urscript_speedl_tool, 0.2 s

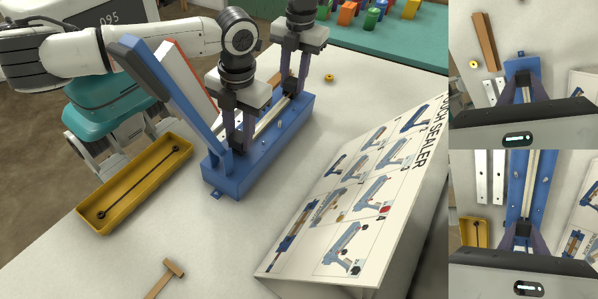R 3 477 447, 0 100 0, 79 0 -61, 37. L 155 476 644, 1 100 -1, 79 -1 -61, 37. Camera 1385, -5 75 66, 100 6 0

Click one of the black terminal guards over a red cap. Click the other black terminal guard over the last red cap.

speedl(in_tool([0.000, 0.000, 0.000, 0.00, 0.00, 0.00]), a=5) # right
rq_move(254) # right
speedl(in_tool([0.002, 0.006, 0.005, 0.00, 0.00, 0.00]), a=5) # left
rq_move(200) # left
